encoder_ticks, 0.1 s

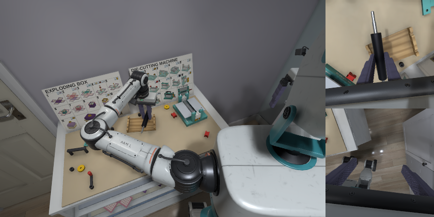R joints 122 51 -94 111 -63 102 -119, 380 -220 256, 0 0 -100, 2 -100 0, 128. L joints 90 71 -87 95 90 -93 16, 453 419 95, 0 0 -100, 15 99 0, 26. Torso joints 351. Base. Camera -136 272 784, 68 6 -73, 3 -100 -6
3437,2632,975,3316,1328,3206,694,128,3073,2852,1060,3134,3075,990,2230,26,351,0,0,2048

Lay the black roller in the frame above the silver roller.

3434,2635,974,3320,1325,3203,694,128,3094,2784,1060,3121,3090,973,2389,0,353,0,0,2048
